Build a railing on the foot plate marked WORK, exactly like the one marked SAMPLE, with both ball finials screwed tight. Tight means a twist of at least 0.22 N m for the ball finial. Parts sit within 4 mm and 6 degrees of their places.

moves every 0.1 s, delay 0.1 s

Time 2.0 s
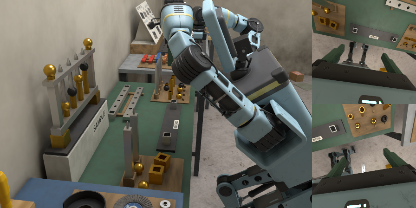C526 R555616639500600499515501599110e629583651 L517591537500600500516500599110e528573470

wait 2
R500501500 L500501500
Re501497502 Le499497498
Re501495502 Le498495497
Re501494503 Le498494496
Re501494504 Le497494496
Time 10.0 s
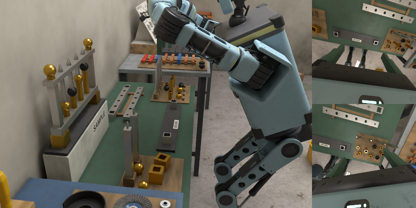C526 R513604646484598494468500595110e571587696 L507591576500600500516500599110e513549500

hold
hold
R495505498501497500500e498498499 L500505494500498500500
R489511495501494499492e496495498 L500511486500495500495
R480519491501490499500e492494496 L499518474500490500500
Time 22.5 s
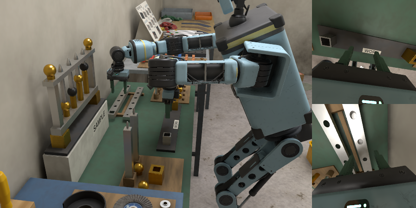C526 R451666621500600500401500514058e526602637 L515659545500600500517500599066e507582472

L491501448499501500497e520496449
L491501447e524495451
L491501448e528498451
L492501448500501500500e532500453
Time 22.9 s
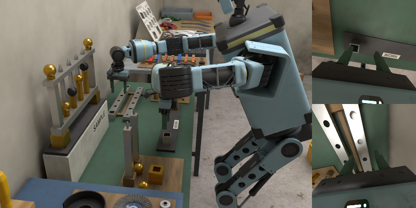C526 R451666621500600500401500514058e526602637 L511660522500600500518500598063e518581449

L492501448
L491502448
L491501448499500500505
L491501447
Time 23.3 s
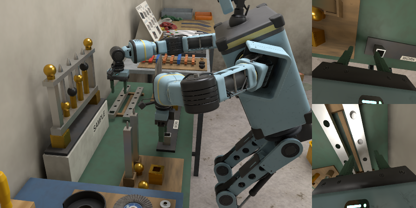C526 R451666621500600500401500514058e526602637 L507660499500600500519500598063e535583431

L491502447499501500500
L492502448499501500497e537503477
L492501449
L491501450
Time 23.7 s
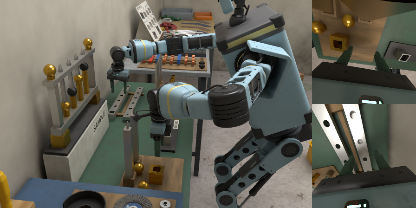C526 R451666621500600500401500514058e526601637 L503661476500600500520500598065e551585420

L493502455
L495501467500501500500
L497500480
L498500492499500500504
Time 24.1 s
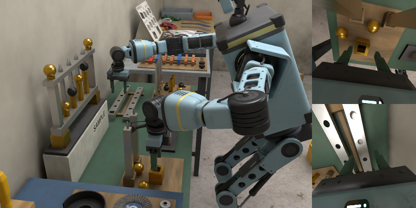C526 R451666621500600500401500514058e526601637 L501661461500600500521499598065e560587417

L499500498
L500500500500500500497
hold
hold
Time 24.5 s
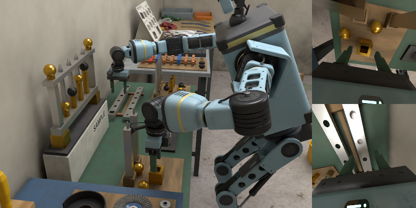C526 R451666621500600500401500514058e526601637 L501661461500600500521500598066e560587416

hold
L500508501
L501516501
L501523501500499500500
L501526500
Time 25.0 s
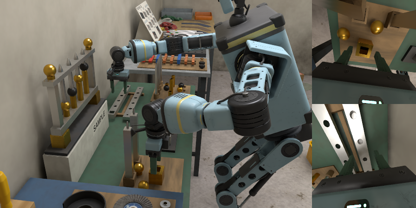C526 R451666621500600500401500514058e526601637 L501666461500600500520500598066e559588417

L500524500
L500518500
L500510500
hold
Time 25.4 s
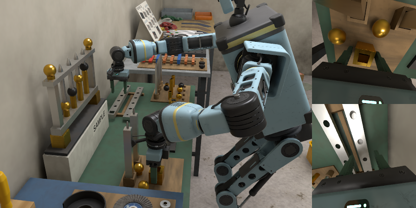C526 R451666621500600500401500514058e526601637 L501676461500600500520500598066e556589418

hold
L500499500500500501460
L500499500500500501460
L500500500500500500460
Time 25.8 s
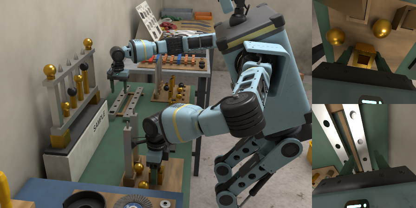C526 R451666621500600500401500514058e526601637 L501676461500600500520500598066e557589418

hold
hold
hold
L500500500500500500460
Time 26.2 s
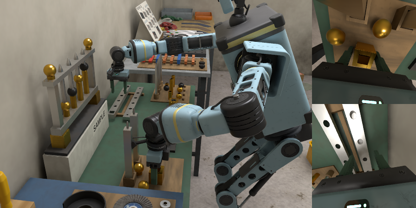C526 R451666621500600500401500514058e526601637 L501676461500600500520500598048e556589418

L500500500500500500490
L500499500500500500490
L500492500500500500490
L500485501
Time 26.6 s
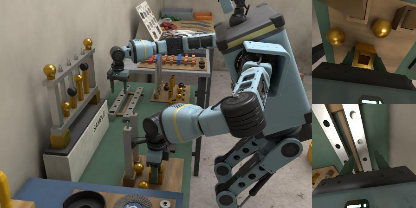C526 R451666621500600500401500514058e526601637 L501674461500600500520500598048e557589418

L501479505
L503476512
L505481526500499500500e490493503
L507489540
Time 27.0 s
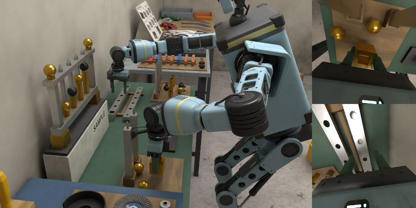C526 R451666621500600500401500514058e526602637 L502666467500600500519500598048e557587418

L508492548500499500500
L510494549
L510495549501498500500
L509495549e464494524
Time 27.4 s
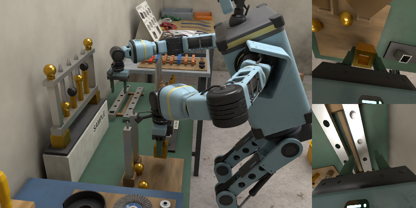C526 R451666621500600500401500514058e526602637 L506663488499600500517500599048e543585425

L509495549e463492527
L509495549500499500500e463494530
L510495548e464496534
L509495544501499500500e469495533
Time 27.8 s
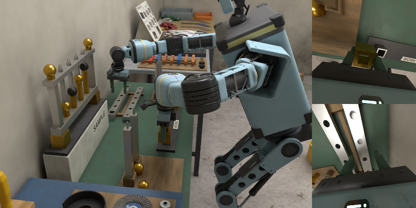C526 R451666621500600500401500514058e526601637 L511661510500600499515501599048e527582438

L506496533501499500500
L504497521
L502499510
hold
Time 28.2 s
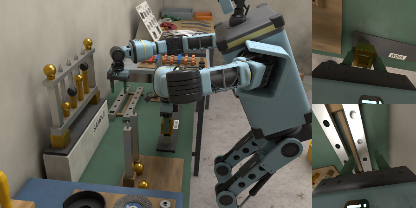C526 R451666621500600500401500514058e526602637 L513660520500600500515500599048e520581447

hold
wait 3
L500500499
hold
hold
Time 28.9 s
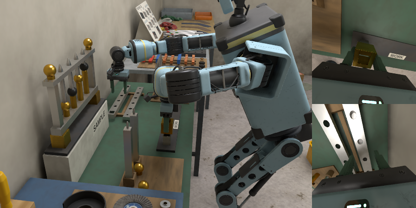C526 R451666621500600500401500514058e526602637 L512660520500600500515500599048e520581447

hold
L500505499
L501511499
L501517500500499500500
L500520500
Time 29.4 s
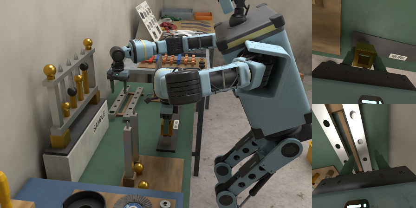C526 R451666621500600500401500514058e526602637 L513663520500600500514500599048e519584447

L500521500
L500520500
L500518500e497506504
L501514500
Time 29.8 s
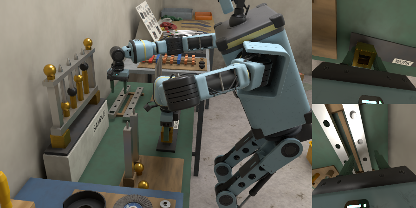C526 R451666621500600500401500514058e526602637 L513672520500600500514500599048e518588449

L500507500
hold
hold
L500501500500500500514
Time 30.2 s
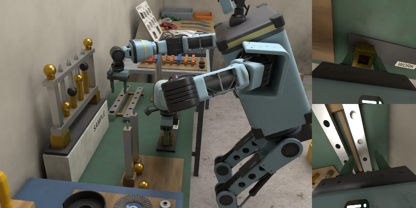C526 R451666621500600500401500514058e526602637 L513675520500600500514500599048e518589449

L500501500500500500512
hold
hold
L500498500
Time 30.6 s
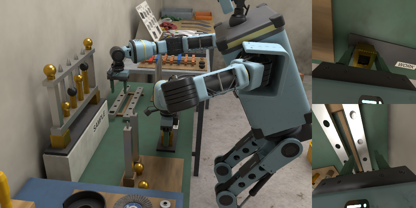C526 R451666621500600500401500514058e526602637 L513675520500600500514500599060e518589449

L500492500
L500483500
L500470500
L500459500
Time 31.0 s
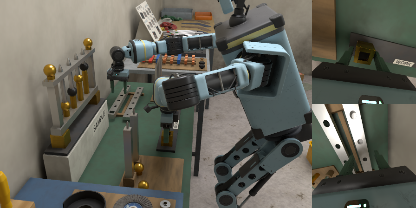C526 R451666621500600500401500514058e526602637 L513667520499600500514500599060e519585448

L500452498
L500450495500500500503e511473489
L499451489e514475486
L499454483499500499492e519480483
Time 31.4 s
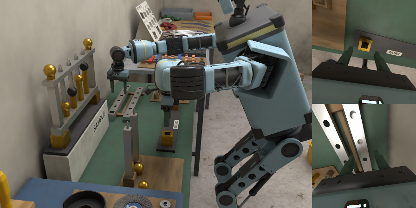C526 R451666621500600500401500514058e526602637 L513646517499600500514500599063e524574442

L499465479
L498477477500501500492
L493482475
L488484472
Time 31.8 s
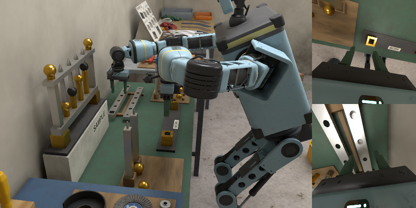C526 R451666621500600500401500514058e526602637 L511633507499600500515500599053e534572433

L478483470
L469481468
L463481469499500499500e508495495
L461482471499500499503
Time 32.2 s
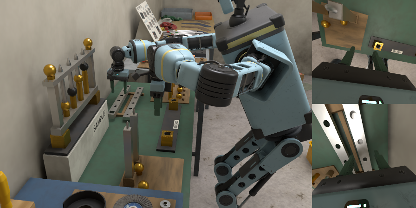C526 R451666621500600500401500514058e526602637 L499625494500600501515499599053e540572428

L460483475
L462486478499500501494
L471490483
L480493489
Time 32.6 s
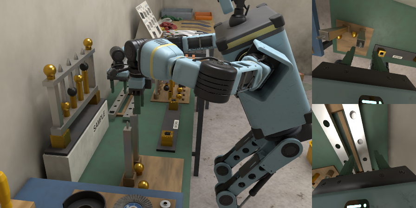C526 R451666621500600500401500514058e526602637 L483619484500600500515500599050e538571430

L490496495
L497499499
hold
hold
hold
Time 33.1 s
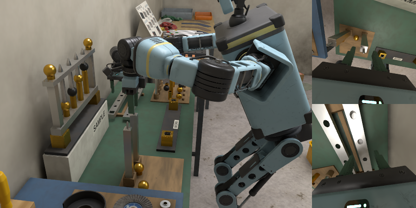C526 R451666621500600500401500514058e526602637 L481618483500600500515500599050e537570431

hold
L500506500
L500513500501499499500
L501520499
L501524499
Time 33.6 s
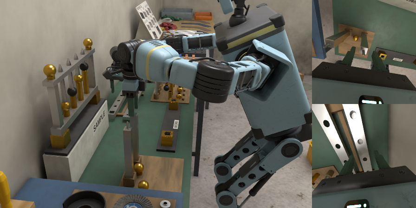C526 R451666621500600500401500514058e526602637 L481623483501600501514499599050e537572430

L501525500
L500524501e500505499
L500520500e499504500
L500515500e499504500
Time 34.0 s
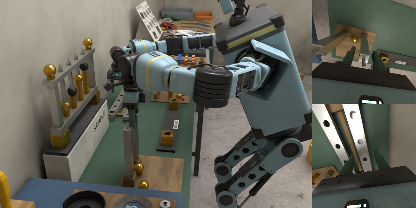C526 R451666621500600500401500514058e526602637 L481633483501600500514499599050e537575430

L500508500e500501500
hold
hold
L500499501500500500460
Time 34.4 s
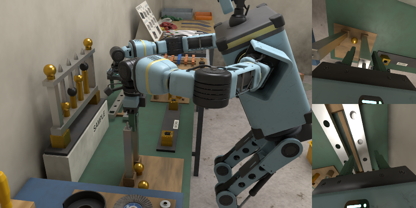C526 R451666621500600500401500514058e526602637 L481635483501600501514499599050e537575430

L500500500500500500460
L500500500500500500460
hold
L500499500
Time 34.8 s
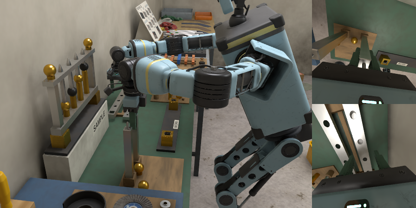C526 R451666621500600500401500514058e526602637 L481635483501600500514499599025e537575430

L500491500
L500482500
L500471500
L500465502
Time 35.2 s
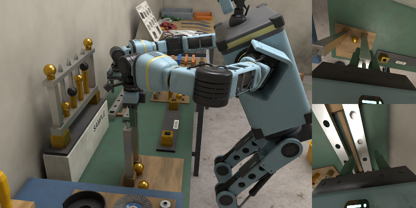C526 R451666621500600500401500514058e526602637 L481628483501600501514499599025e537573430

L503468511
L507478522
L512489536e489488512
L516496547e484488517
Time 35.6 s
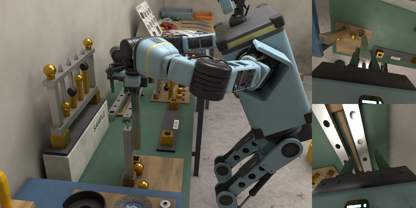C526 R451666621500600500401500514058e526602637 L484618492501600500514499599025e534569434

L518498551e481489521
L519499551e480489524
L518499551e480487527
L518499551e479488531
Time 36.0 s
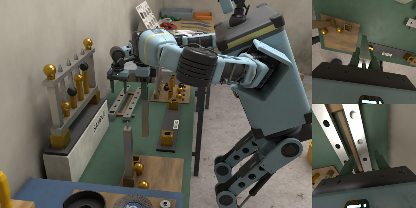C526 R451666621500600500401500514058e526601637 L492618514500600500514500599025e525563445

L518499551e479489535
L518500551e480490537
L518499551e482489540
L518499551e484490541
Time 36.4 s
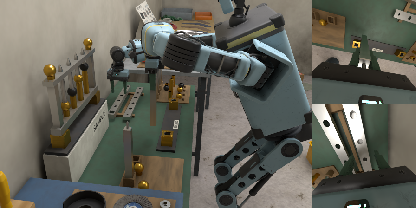C526 R451666621500600500401500514058e526601637 L500618537501600500514500599025e516559461

L518499550e486491544
L518499550e488493547
L518499551e491493548
L518499551e494495549
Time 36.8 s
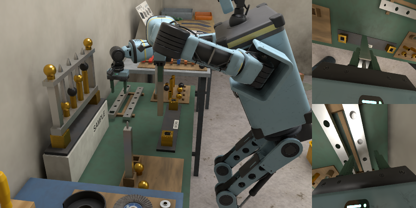C526 R451666621500600500401500514058e526602637 L508618559501600500514500599025e511555482

L518498551e498494550
L518499551
L518499551
L518500550
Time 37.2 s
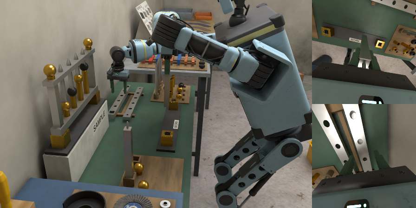C526 R451666621500600500401500514058e526602637 L516618581501600500514500599025e511554505

L518499549
L517499546e513499545
L512499536
L507499523
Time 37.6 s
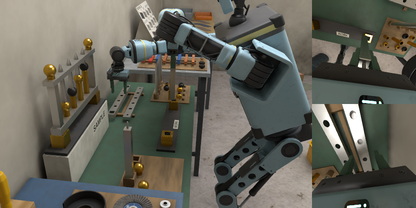C526 R451666621500600500401500514058e526602637 L524618601501600500514500599025e516555525

L503500510
hold
L500499500
hold
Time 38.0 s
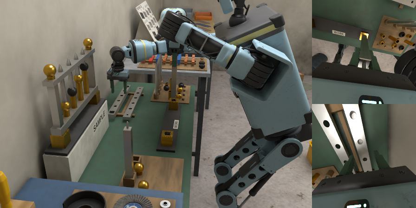C526 R451666621500600500401500514058e526602637 L524618604501600500514500599025e517555527

hold
L500501500
L501504500
L501505499
L501505499
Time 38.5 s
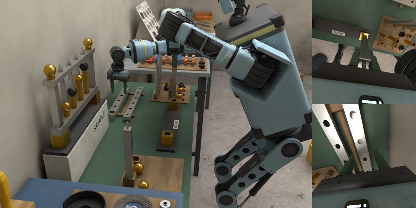C526 R451666621500600500401500514058e526602637 L525619604501600500514500599025e516556527

L501505500
L501505500
L501505500
L500505500
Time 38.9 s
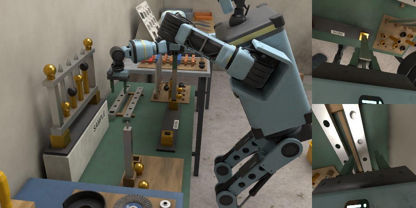C526 R451666621500600500401500514058e526602637 L525622604501600500514500599025e516557527

L500505500
L500505500
L500505500
L500505500
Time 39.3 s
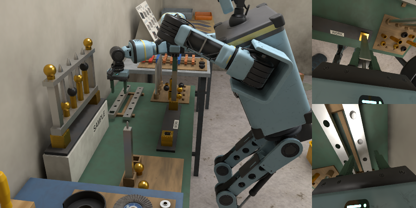C526 R451666621500600500401500514058e526602637 L525624604501600500514500599025e516558528

L500505500
L500505500
L500505500
L500505500
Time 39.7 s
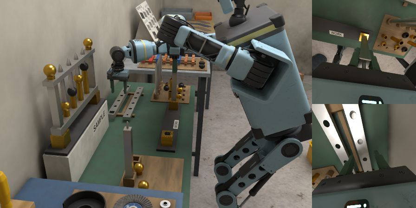C526 R451666621500600500401500514058e526602637 L525627604501600500514500599025e515560528

L500505500
L500505500
L500504500
L500504500
